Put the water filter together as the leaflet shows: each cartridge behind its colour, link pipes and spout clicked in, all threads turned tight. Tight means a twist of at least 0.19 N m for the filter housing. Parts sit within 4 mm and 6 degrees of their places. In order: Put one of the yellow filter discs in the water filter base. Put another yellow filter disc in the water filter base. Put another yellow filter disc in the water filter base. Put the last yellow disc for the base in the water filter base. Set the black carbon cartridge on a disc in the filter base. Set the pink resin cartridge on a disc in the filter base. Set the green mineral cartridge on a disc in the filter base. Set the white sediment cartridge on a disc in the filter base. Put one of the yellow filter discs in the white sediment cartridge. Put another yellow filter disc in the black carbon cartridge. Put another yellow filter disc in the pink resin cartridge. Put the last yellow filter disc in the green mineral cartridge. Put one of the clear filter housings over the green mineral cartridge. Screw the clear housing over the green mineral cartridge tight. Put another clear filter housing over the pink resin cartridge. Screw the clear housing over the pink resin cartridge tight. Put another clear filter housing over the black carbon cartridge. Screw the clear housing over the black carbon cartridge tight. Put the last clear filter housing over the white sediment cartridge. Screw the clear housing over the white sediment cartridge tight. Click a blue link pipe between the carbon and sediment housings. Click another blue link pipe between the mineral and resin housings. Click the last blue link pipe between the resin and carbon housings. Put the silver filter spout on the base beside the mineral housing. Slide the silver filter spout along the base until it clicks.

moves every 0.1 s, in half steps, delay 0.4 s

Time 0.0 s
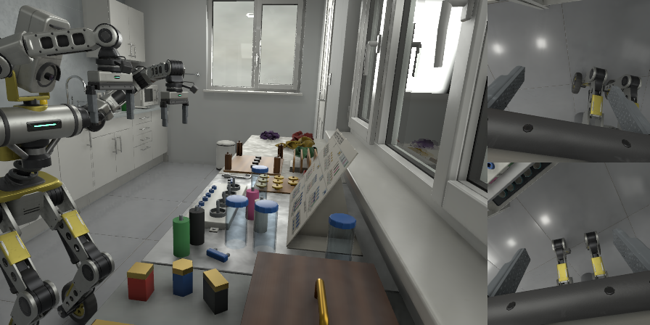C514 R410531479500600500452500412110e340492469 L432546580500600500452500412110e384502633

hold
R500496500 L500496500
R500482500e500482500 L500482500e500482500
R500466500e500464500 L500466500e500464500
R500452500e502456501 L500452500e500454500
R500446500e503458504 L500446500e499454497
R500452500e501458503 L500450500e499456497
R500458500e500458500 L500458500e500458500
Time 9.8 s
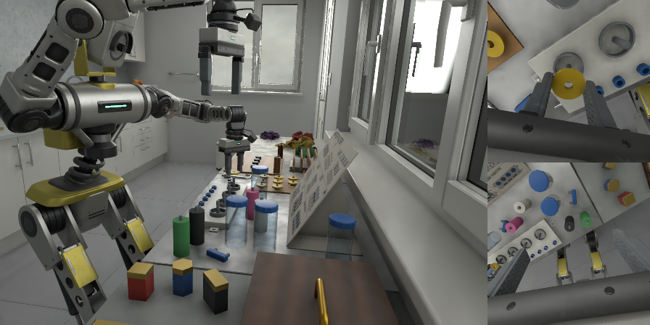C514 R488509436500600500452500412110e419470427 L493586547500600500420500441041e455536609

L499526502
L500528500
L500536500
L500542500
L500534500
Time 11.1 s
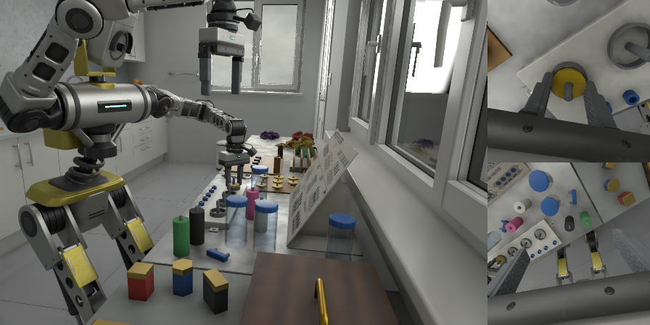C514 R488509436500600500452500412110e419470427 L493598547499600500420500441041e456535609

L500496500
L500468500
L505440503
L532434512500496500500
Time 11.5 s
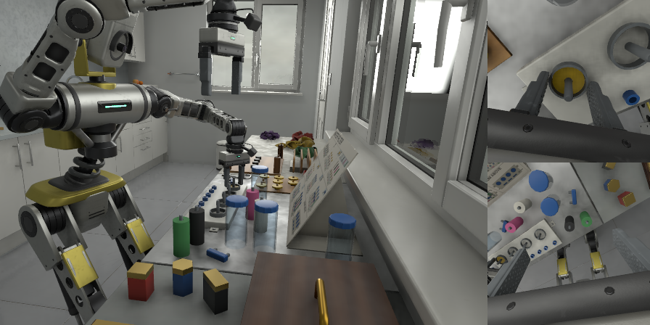C514 R488509436500600500452500412110e419470427 L493598547499600501420500441052e456535609

L565448522500492500503
L588478530500486500500
L597506534500482500500
L604518538500478500500e552378460
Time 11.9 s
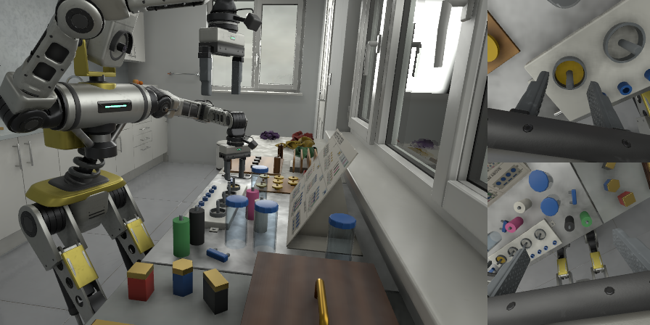C514 R488509436500600500452500412110e419470427 L495588548499600500420500440052e456534609

L607520537499478497500e555408445
L601522532499480497500e554448443
L589520528499484497500
L563528521
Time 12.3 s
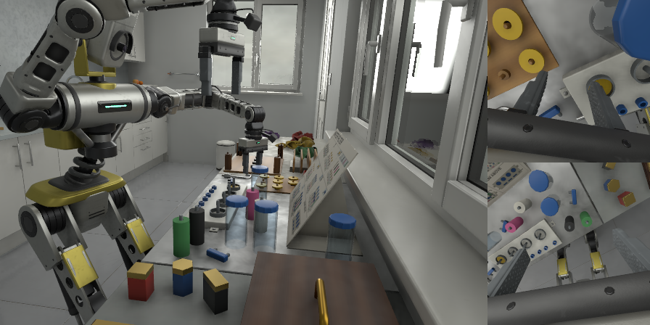C514 R488509436500600500452500412110e419470427 L512586555499600500427499432055e462520606

L540536514501496498500
L519526507
hold
hold
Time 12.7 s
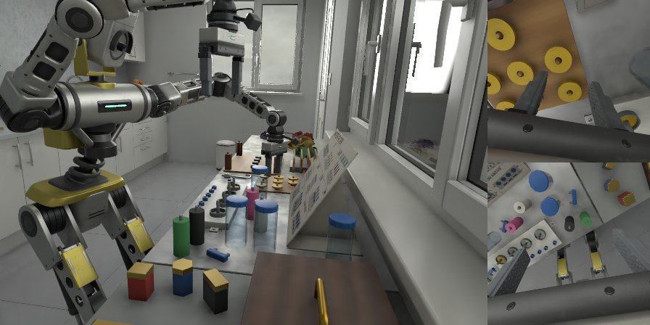C514 R488509436500600500452500412110e418470426 L532590561500600500437500423055e474506595

hold
hold
hold
hold
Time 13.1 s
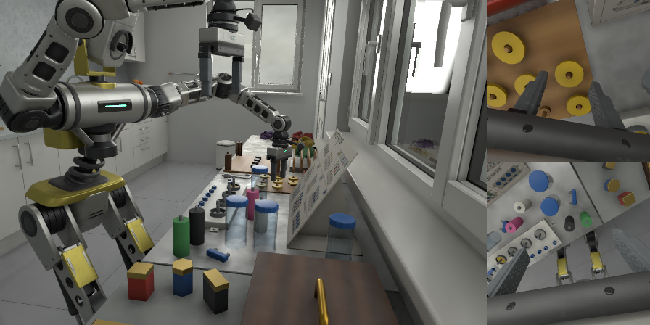C514 R488509436500600500452500412110e419470426 L536594563500600500437500422055e478506590

L497500501
hold
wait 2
L501518498499500502500
L501534498499498502500
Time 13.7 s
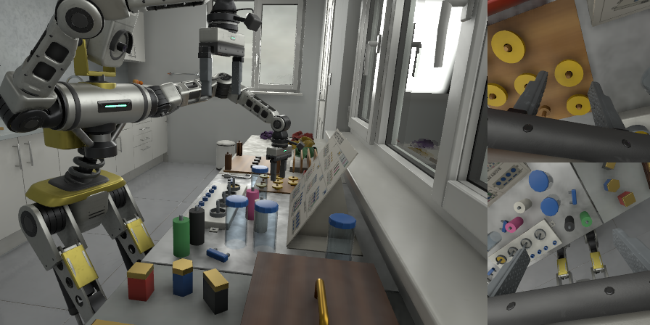C514 R488509436500600500452500412110e419470426 L536594563500600500437500422055e478506591

L502536501
L500528500
L500518500
L500510500
hold
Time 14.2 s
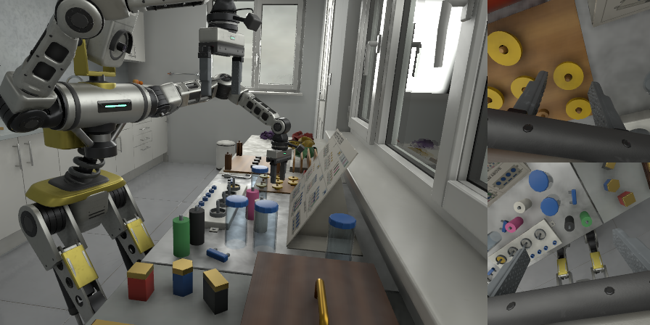C514 R488509436500600500452500412110e419470426 L536599563499600500438500422055e480508589

hold
L500500500500500500460
L500500500500500500460
L500500500500500500460
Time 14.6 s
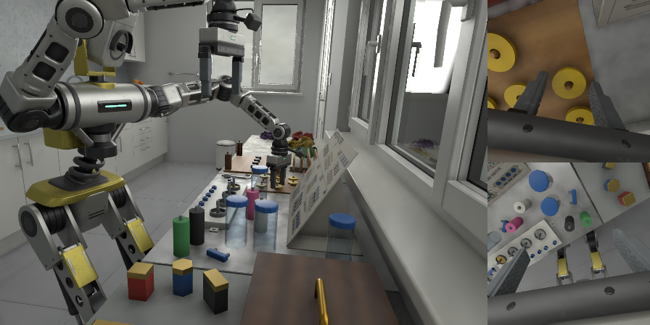C514 R488509436500600500452500412110e419470426 L536602563499600500438499421055e480509588

L500500500500500500490
L500500500500500500490
L500500500500500500490
hold
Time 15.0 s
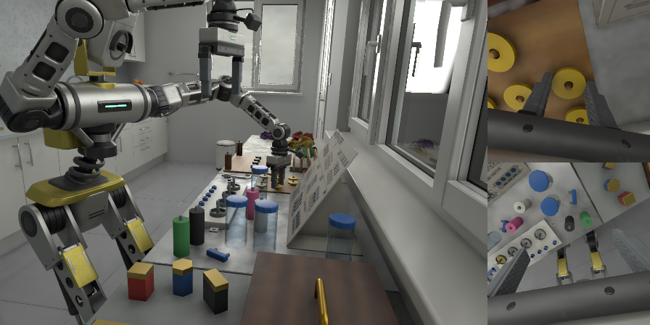C514 R488509436500600500452500412110e419470426 L536602563499600500438499421042e480509588

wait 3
L500468500
L500436496
L494416477500504500500
L489412456500506500500
L485408443500508500500
L479412437499512502500
L467430429501518503500
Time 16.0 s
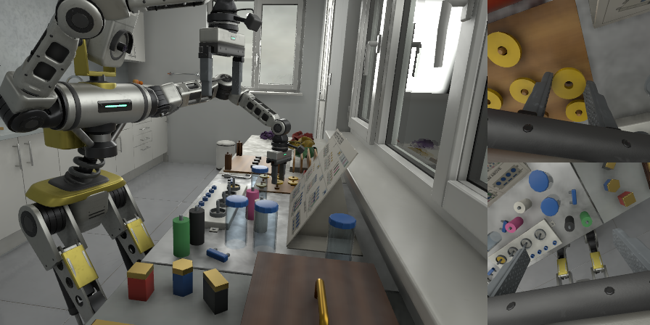C514 R488509436500600500452500412110e419470426 L536594562500600500438500422042e477505591

L455452421502522501500
L439474419500528500500
L424490425499534502500
L411498438499536502500
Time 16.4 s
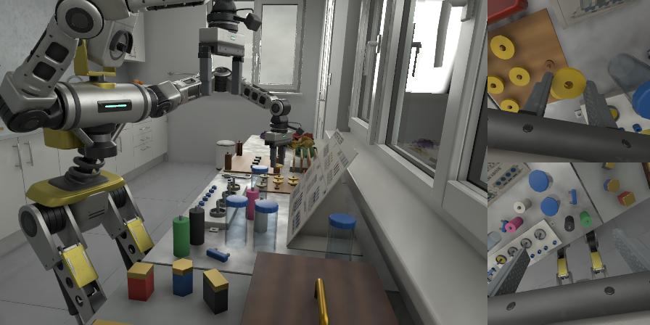C514 R488509436500600500452500412110e419470426 L532575549500600499432499427042e476498589

L401502451497534501500
L395504468497528501500
L396514482499522502500
L419542492500514500500
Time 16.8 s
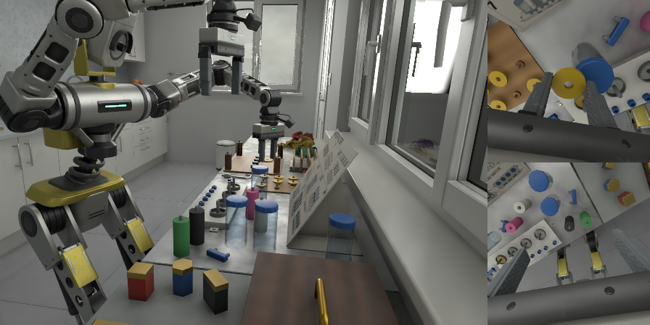C514 R488509436500600500452500412110e419470426 L518570533500600501417500444042e475493587

L445566497500508500500
L466568500499504502500
L479554501499502502500
L488530501
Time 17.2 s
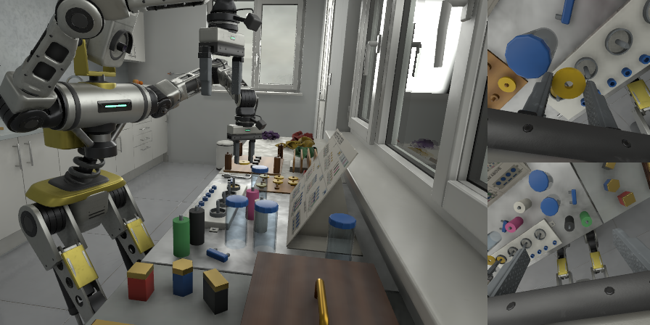C514 R488509436500600500452500412110e419470426 L496572527500600500408500461042e473493590

hold
L500500500
hold
hold
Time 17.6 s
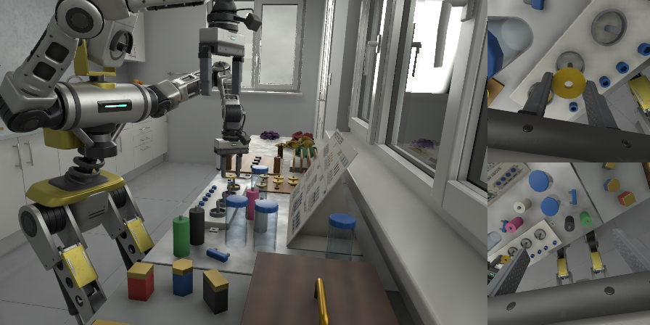C514 R488509436500600500452500412110e419470426 L490584526499600500407499463042e475496589

hold
L500510500
L500520500503500499500
L499526502
L500528500
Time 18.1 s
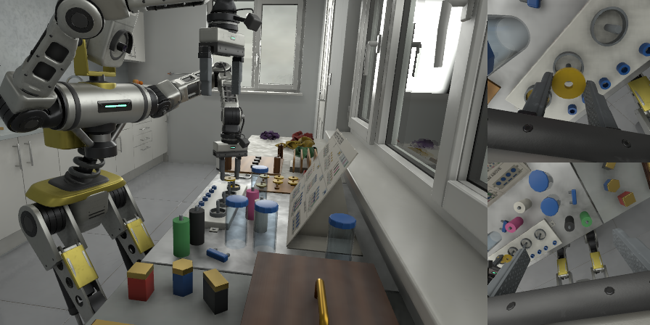C514 R488509436500600500452500412110e419470426 L489585526499600500407499463042e476496588

L500538500
L500544500
L500534500
L500518500
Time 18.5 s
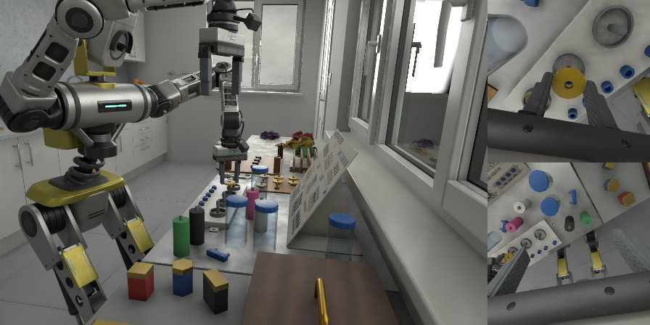C514 R488509436500600500452500412110e419470426 L489590526500600501407500463042e478496586

L500506500
hold
hold
L500500500500500500510
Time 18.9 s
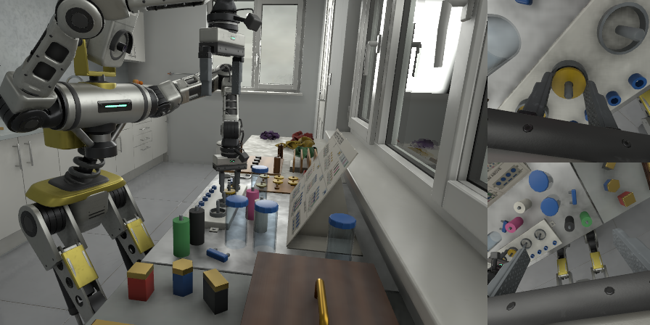C514 R488509436500600500452500412110e419470426 L489597526500600501407500463042e481498583

hold
hold
hold
L502482501
L502452501
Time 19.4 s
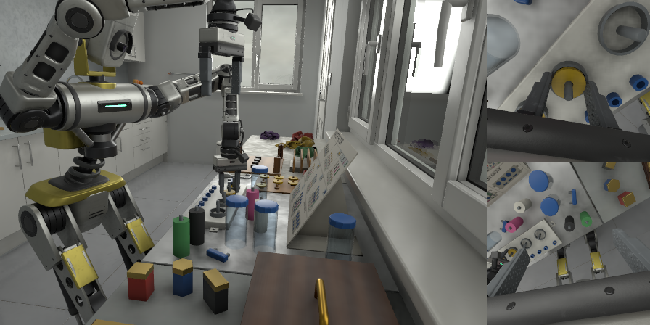C514 R488509436500600500452500412110e419470426 L489598526500600501407500463052e481498582

L509424509
L518408521498498499500
L532406534496494498503e444520573
L541416546495490497500
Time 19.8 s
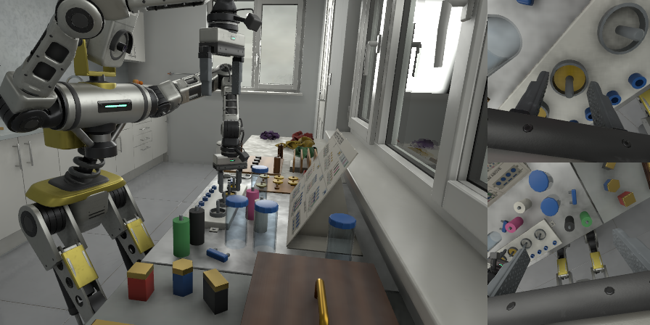C514 R488509436500600500452500412110e419470426 L490593527500600501407500463052e479497585

L549446553492486498500
L554488557491484495500
L557518559489482494500
L564530563488478492500e467668524
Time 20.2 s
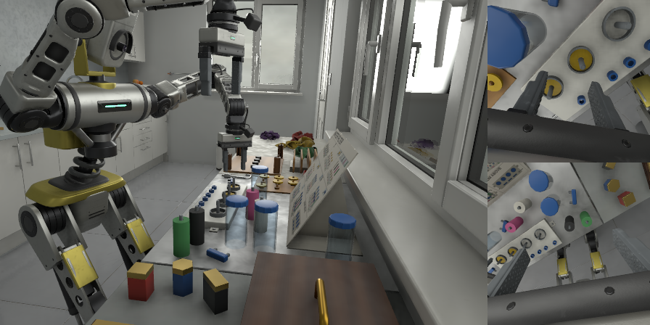C514 R488509436500600500452500412110e419470426 L495576532501600499408500460055e471498595

L570538570487474491500e463646506
L573542581487470491500
L577540582488470489500
L576540584489472487500
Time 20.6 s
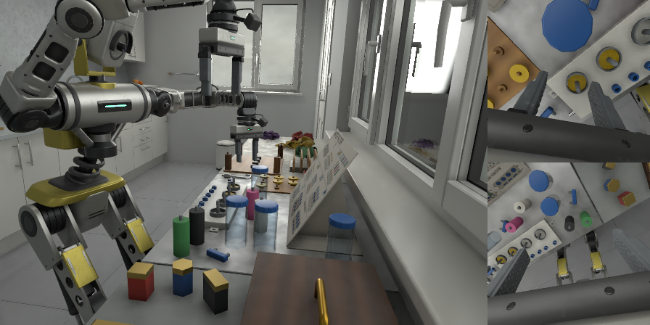C514 R488509436500600500452500412110e419470426 L508574545506599489415500448055e460529607

L577538582489474486500
L571538580492476489500e494528490
L566534572494482490500
L552536556497488494500
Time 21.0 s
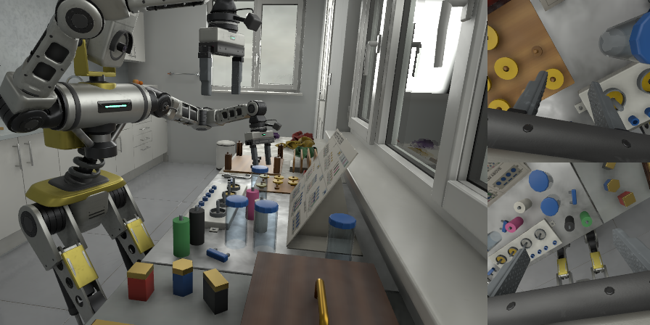C514 R488509436500600500452500412110e419470426 L521581560515597482425499434055e454544607

L534540538500492496500
L518528521
L504512509
hold
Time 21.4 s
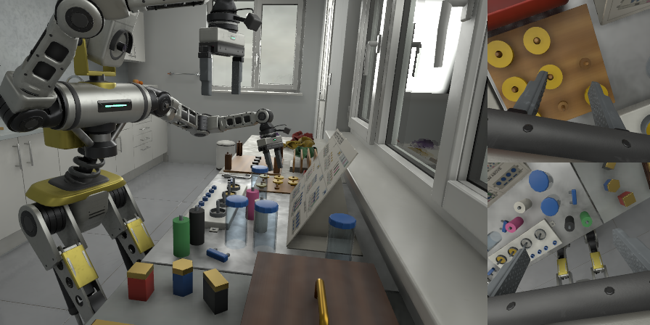C514 R488509436500600500452500412110e418470426 L537590576525594478436499423055e454550605

hold
L500520500
L500538500
L499540502497498501500
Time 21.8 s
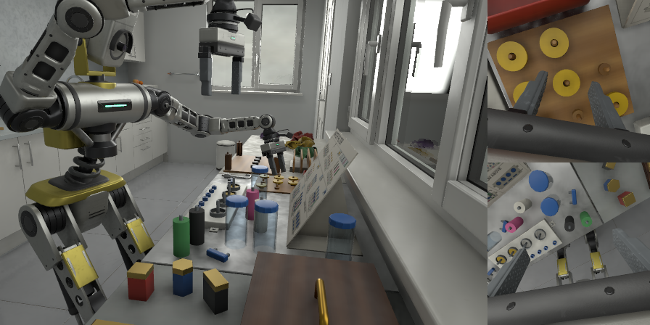C514 R488509436500600500452500412110e418470426 L539593579527594479437500422055e454551604

L499530502
L500518500500500500500
L500510500
L500504500
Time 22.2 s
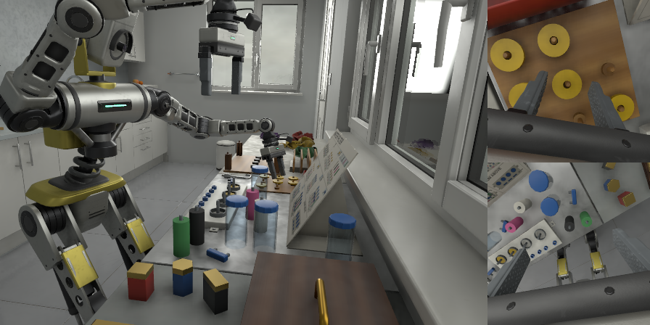C514 R488509436500600500452500412110e418470426 L539598579527594479438500422055e453552604

hold
hold
L500500500500500500460
L500500500500500500460
